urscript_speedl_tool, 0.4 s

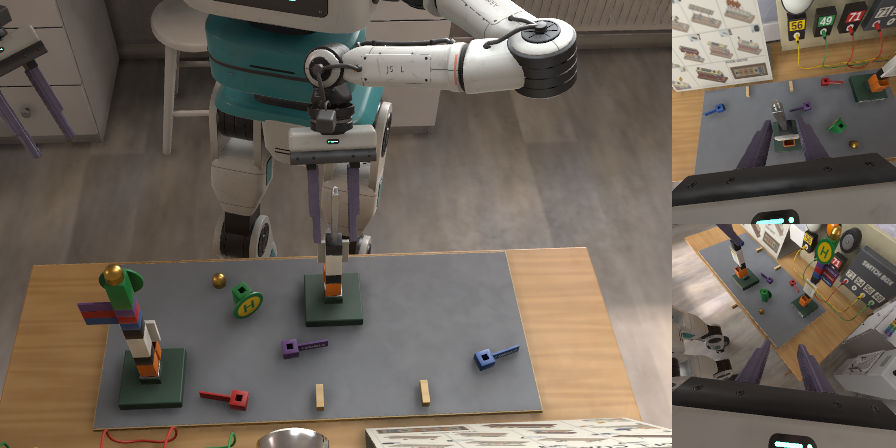R -437 857 841, 42 82 -40, -69 0 -72, 50. L 11 938 725, 4 84 -54, -100 0 -8, 44. Base. Camera 1148, 1 78 62, 100 -1 0

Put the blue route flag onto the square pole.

speedl(in_tool([0.000, 0.000, 0.000, 0.00, 0.00, 0.00]), a=5) # right
rq_move(155) # right
speedl(in_tool([0.147, -0.036, 0.032, 0.37, -0.44, -0.74]), a=5) # left
rq_move(155) # left
set_base([0.000, 0.000, 0.000])
